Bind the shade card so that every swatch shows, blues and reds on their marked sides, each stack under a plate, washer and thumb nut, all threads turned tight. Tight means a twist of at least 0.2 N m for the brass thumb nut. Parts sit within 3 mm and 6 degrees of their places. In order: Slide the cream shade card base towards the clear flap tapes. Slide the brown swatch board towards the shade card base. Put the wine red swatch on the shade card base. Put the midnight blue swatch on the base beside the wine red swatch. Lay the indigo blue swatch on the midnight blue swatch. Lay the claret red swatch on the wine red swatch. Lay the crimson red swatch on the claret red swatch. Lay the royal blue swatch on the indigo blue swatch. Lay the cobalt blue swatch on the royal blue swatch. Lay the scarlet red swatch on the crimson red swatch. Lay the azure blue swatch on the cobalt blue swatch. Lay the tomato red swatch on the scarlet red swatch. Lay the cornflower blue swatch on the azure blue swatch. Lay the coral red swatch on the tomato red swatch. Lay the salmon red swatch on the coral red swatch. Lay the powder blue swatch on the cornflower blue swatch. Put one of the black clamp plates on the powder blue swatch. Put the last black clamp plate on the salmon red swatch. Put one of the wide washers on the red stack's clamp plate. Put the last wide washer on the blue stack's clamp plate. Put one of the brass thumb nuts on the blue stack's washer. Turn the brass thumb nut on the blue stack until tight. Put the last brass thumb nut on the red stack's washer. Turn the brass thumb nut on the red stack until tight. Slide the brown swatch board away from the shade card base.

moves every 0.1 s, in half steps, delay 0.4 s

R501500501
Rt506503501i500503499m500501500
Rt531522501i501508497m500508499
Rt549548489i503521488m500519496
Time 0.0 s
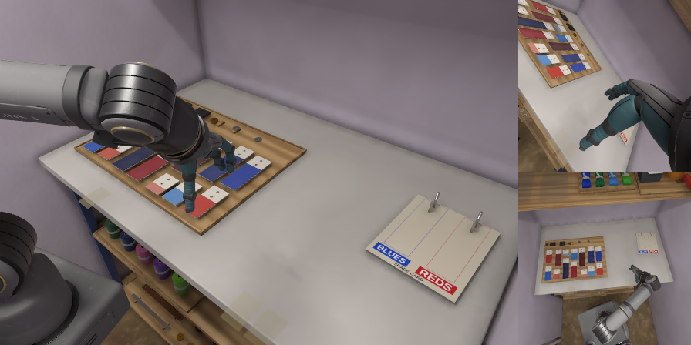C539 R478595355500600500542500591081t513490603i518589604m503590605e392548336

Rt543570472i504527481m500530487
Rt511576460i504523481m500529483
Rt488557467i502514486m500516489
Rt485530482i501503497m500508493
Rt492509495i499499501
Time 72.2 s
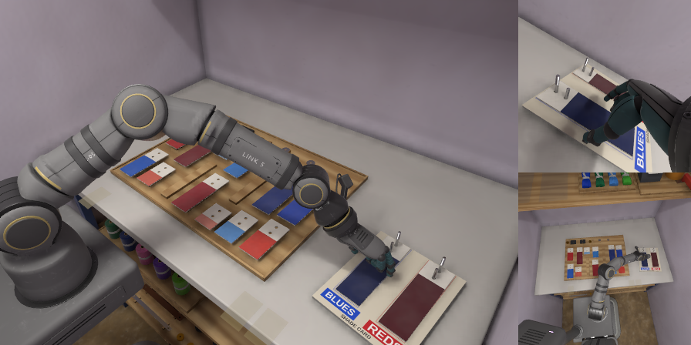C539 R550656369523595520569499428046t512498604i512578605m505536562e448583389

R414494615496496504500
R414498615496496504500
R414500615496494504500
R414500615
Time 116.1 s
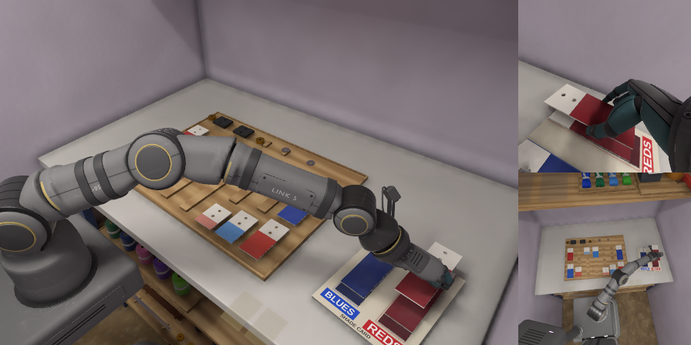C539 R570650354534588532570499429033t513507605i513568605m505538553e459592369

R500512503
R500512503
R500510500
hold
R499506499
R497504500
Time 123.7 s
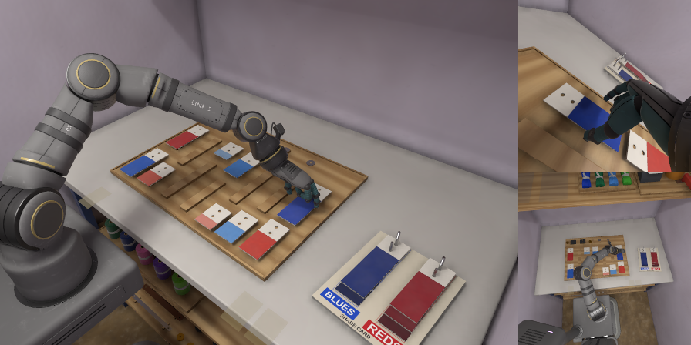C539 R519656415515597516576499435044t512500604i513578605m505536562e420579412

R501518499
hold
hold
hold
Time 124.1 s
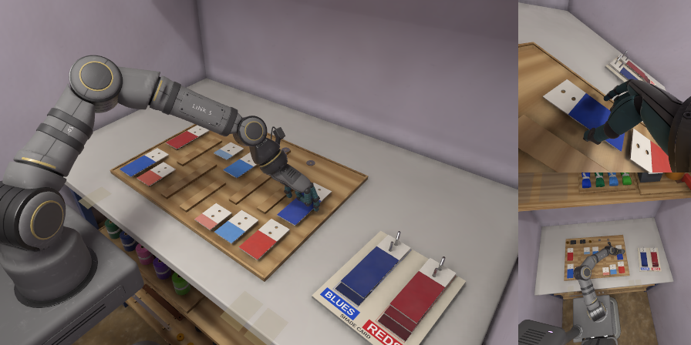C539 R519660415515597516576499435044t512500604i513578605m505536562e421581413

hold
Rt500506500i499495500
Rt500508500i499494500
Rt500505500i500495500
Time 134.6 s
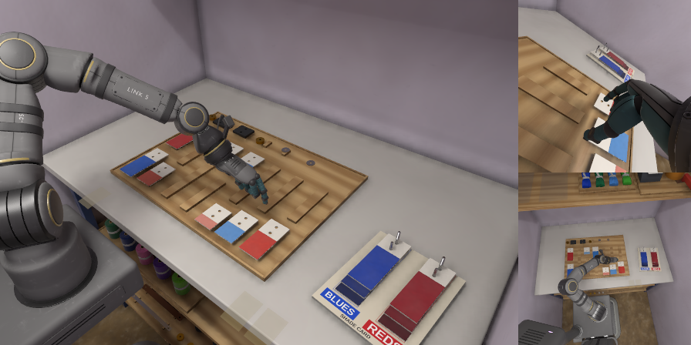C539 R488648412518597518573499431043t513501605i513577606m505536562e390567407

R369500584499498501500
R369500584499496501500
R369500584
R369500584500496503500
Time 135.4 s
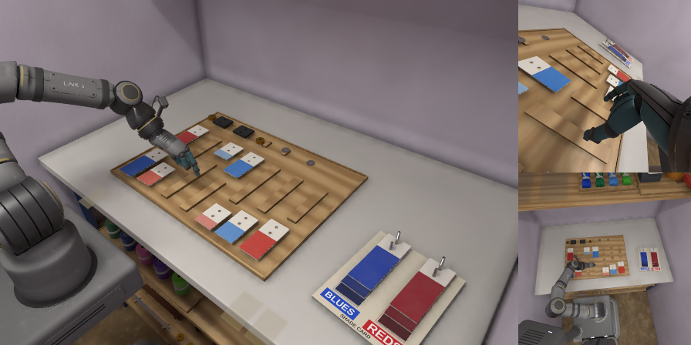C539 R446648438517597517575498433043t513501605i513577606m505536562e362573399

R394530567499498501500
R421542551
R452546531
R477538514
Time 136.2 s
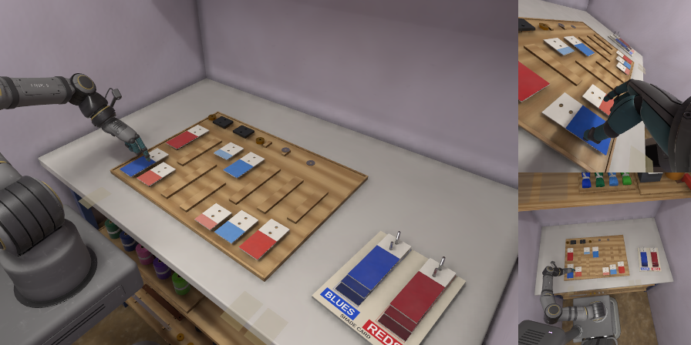C539 R411653460516597516576498435043t513501605i513577606m505536562e353584399

hold
hold
hold
hold
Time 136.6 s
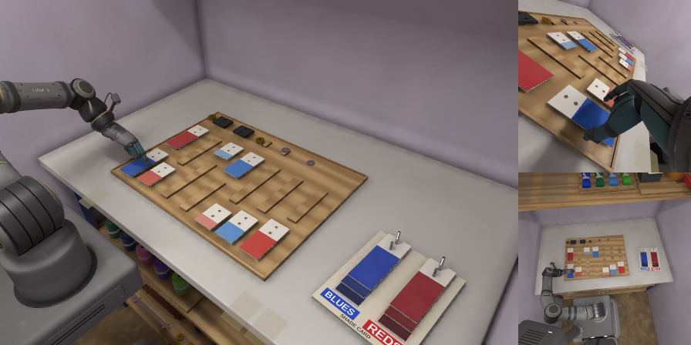C539 R410657461515597516576499435043t513501605i513577606m505536562e353585400

hold
hold
R503500500
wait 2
R503502500t500501500i500501500
R504506499t500506500i500496500m500500499
R504512499t500501500i500501500m500500501
R504518499t500506500i500494500m500500499
R503522500t500498500i500501500m500500501
R503522500
R500520500
R500514500
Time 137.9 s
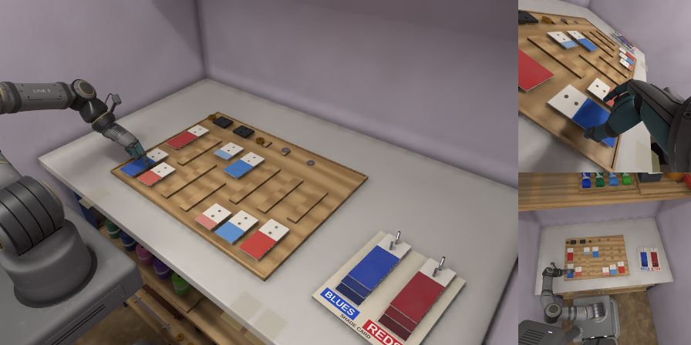C539 R410657461515597516576499435039t513504605i513575606m505536562e353586400

hold
R503504500
hold
hold
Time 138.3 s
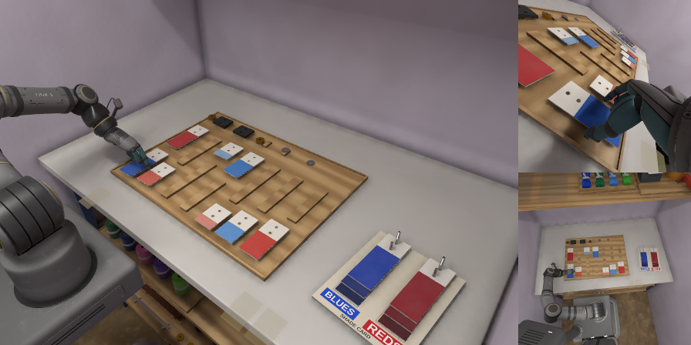C539 R410661461515597516576499435041t513503605i513576606m505536562e352587401

hold
Rt500502500
Rt500504500i500494500
Ri500492500
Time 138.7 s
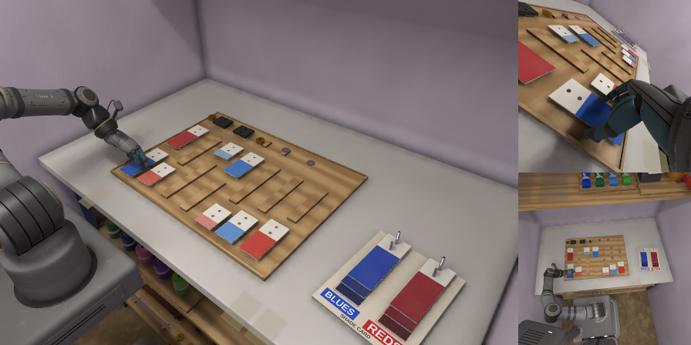C539 R410662461515597516576499435041t513502605i513576606m505536562e352588401

Rt500504500
Rt500503500i500498500
hold
Rt500508500i501494499m500500498
Rt500513499i501487498m500500497
Rt501514499i501487498
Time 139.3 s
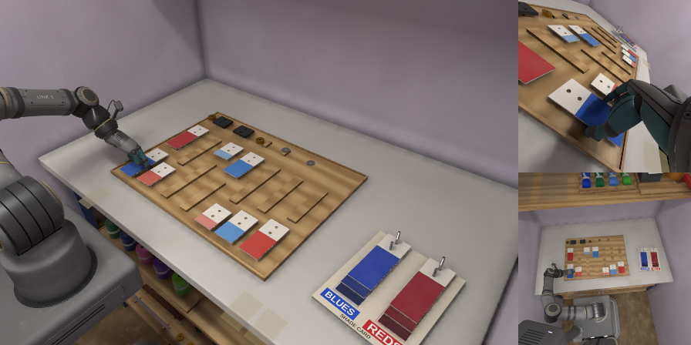C539 R410662461515597516576499435035t513506605i513570606m505536562e352588401

Rt501516498i501485498m500500497
Rt501516498i501484498m500500497
hold
Rm500500497
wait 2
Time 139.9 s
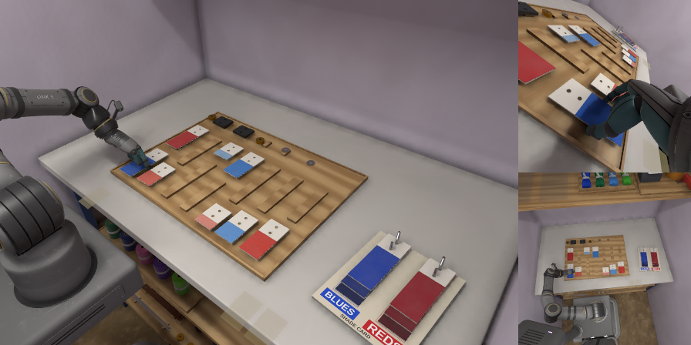C539 R410662461515597516576499435032t513508605i513569605m505536559e352588401

R503476497m500500498
R510452493
R528426483
R551416469500502500500m500501499
R582428452
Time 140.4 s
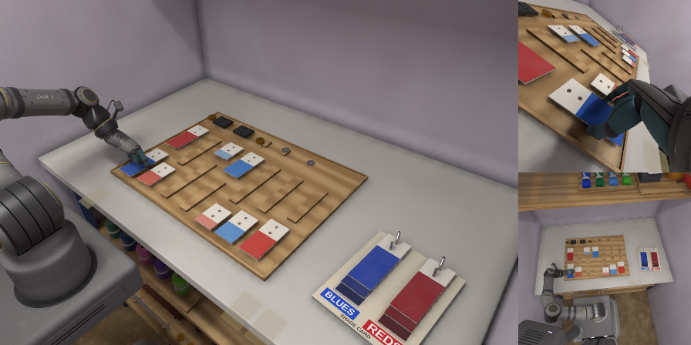C539 R410662461515597516576499435032t513508604i512569605m505536555e352588401

R606448436501504499500
R623472424
R631486419
R633496417500502500500
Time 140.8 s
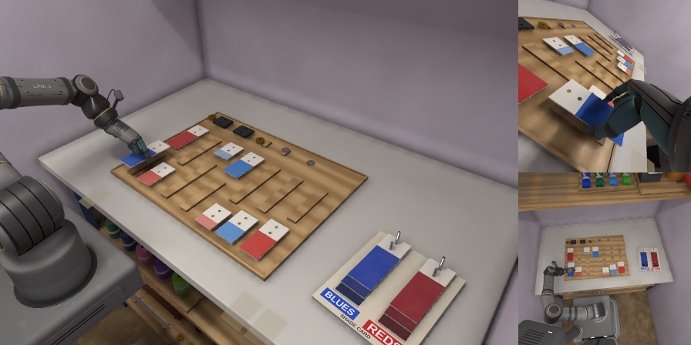C539 R414651458515597517576499435032t513508604i512569605m505537554e353583399

R634498419500502500500
R634500419501504499500
R635500417
R634500416
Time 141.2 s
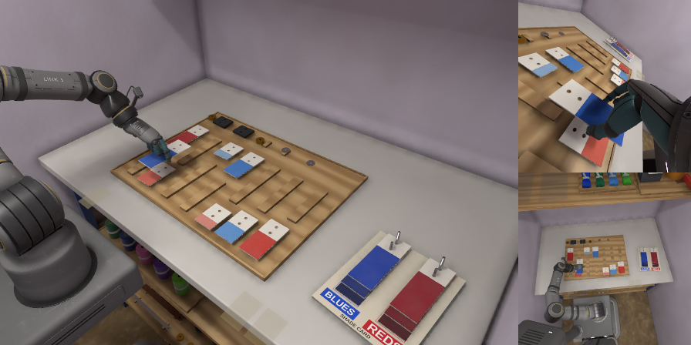C539 R433646447516597517575499434033t513508604i512569605m505537553e357575397

R634500416
R634500416500502497500
R633500417501504499500
R633498417
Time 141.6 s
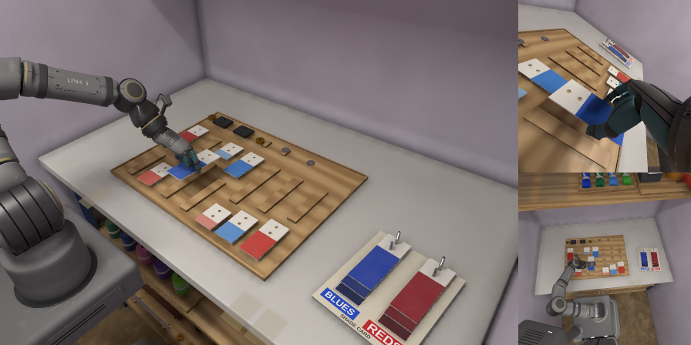C539 R454647435516597517574500433033t513508604i512569605m505537553e365571400

R634498419
R635498417500502497500
R635498417
R634500416500502497500
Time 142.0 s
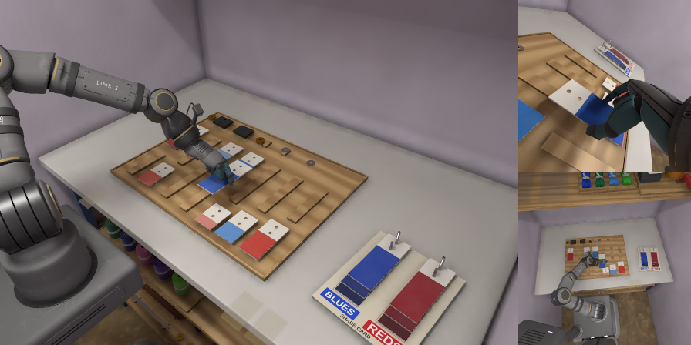C539 R474647422517597517573499432033t513508604i512569605m505537553e377568404

R633500417501504499500
R633500417
R634498419
R634498419501502499500
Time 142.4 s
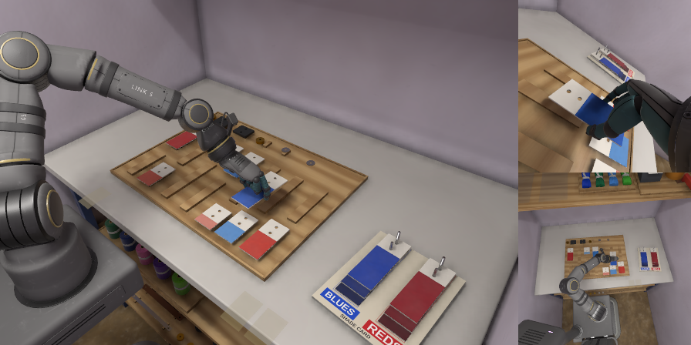C539 R495646409518597517572499431033t513508604i512569605m505537553e395567407

R634498419
R634500419501502499500
R634500419501502499500
R630502420501502499500
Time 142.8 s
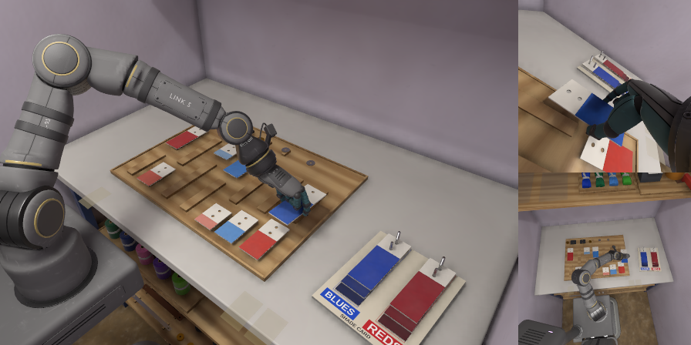C539 R516647396518597517571499430033t513508604i512569605m505537553e414568405

R623504424501502499500
R606506436501502499500
R583510450
R552514470
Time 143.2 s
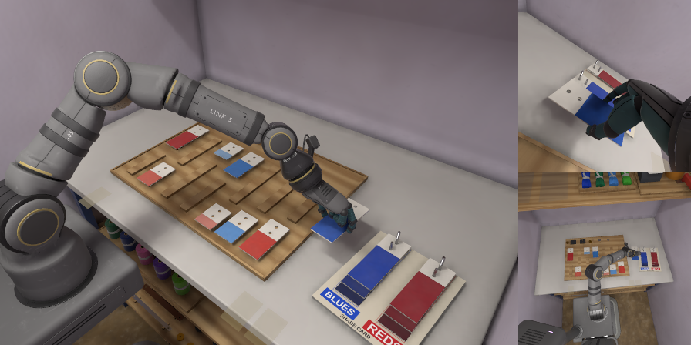C539 R537646384518597517570499429033t513508604i512569605m505537553e433573398

R527516487
R508514497
R501512501
R500508503501500499500
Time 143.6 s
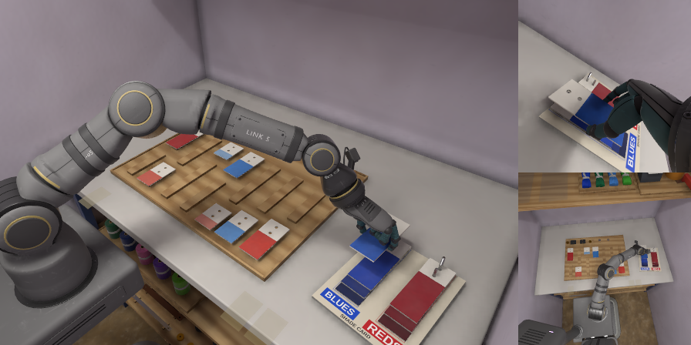C539 R553647373519597517570499428033t513508604i512569605m505537553e447582389

hold
hold
hold
hold
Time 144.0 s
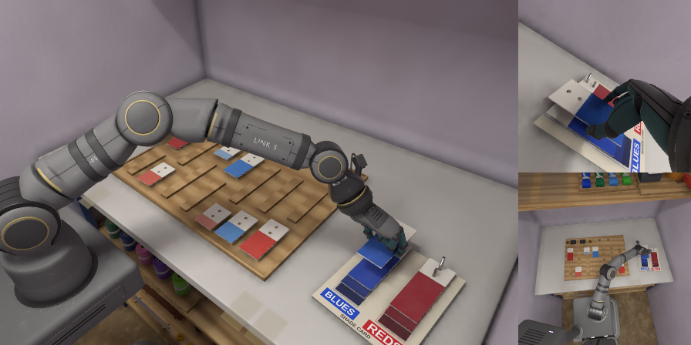C539 R555650372519597517570499428033t513508604i512569605m505537553e450585387

hold
hold
R497500500
hold
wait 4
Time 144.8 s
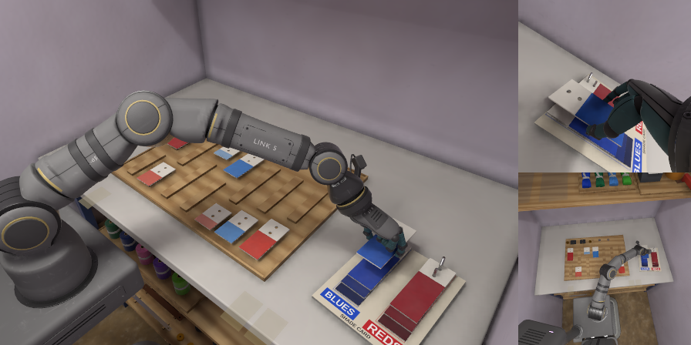C539 R555650372520596518570499428033t513508604i512569605m505537553e450585387

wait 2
R500504500
R501510501501500501500
R501514501
R501514501
R500510500
R501506499
R499504499
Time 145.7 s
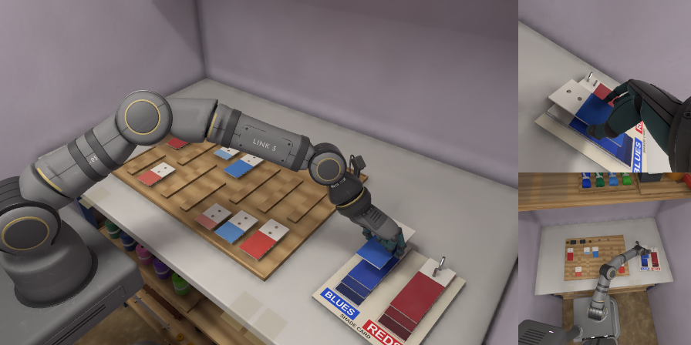C539 R555651372519596518570499428033t513508604i512569605m505537553e450585387

R499504499
R497504500
R499504501
R500504503
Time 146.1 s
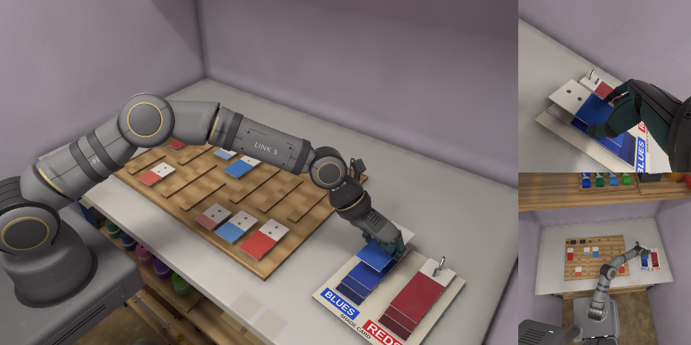C539 R555653373519596519570500428033t513508604i512569605m505537553e451586387

R501504501
R500504500
R501504499
hold
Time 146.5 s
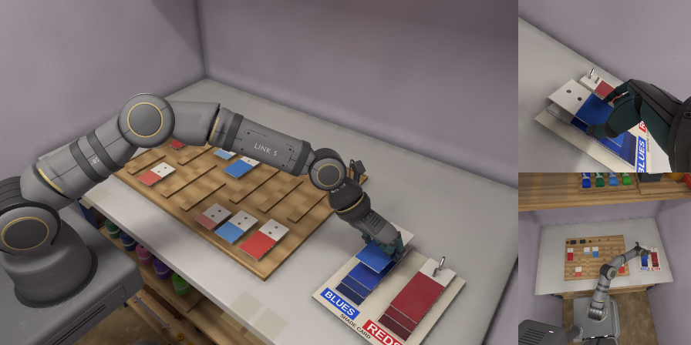C539 R555653372519596519570500428033t513508604i512569605m505537553e451586387

R500502500
hold
hold
hold
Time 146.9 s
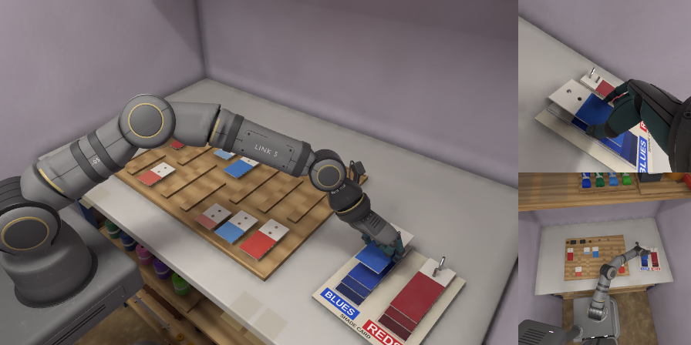C539 R555654373519596519570500428033t513508604i512569605m505537553e451587387

R500502500
R500508500
R500514500
R500520500
R500526500
R500528500
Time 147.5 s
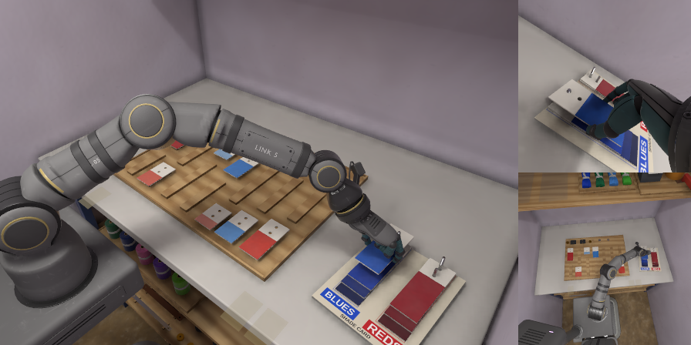C539 R555654373519596519570500428033t513508604i512569605m505537553e451587387

R500528500
R500522500
hold
hold
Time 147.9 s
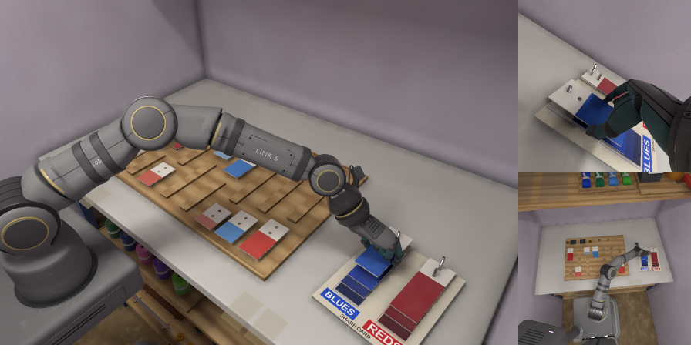C539 R555657373519596519570500428033t513508604i512569605m505537553e452588387

R499504501
hold
hold
Rt500508500i501492500
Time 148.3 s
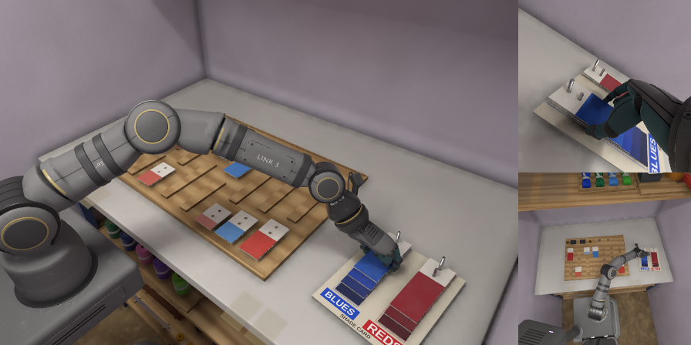C539 R555661372519596518570500428032t513508604i512569605m505537553e452590388

Rt500499500i500499500
Ri500501500
Rt500498500i500501500
Rt500498500i500502500
Rt500497500i500502500
Rt500495500i500507500m500499503
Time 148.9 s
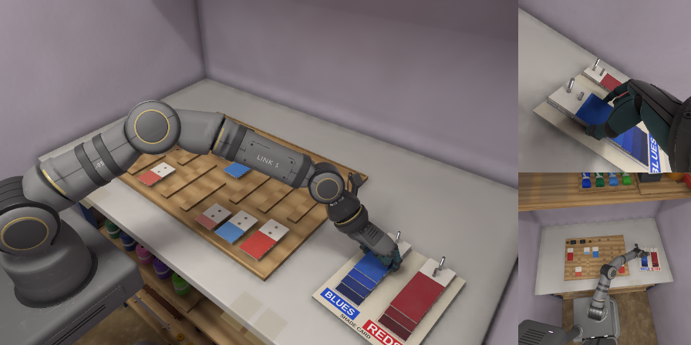C539 R555661373519596519570500428034t513507604i513570605m505537553e452590388

Ri500505500m500499506
Rm500499506
Rt500499500m500500505
R499486501m500501504
R496466504
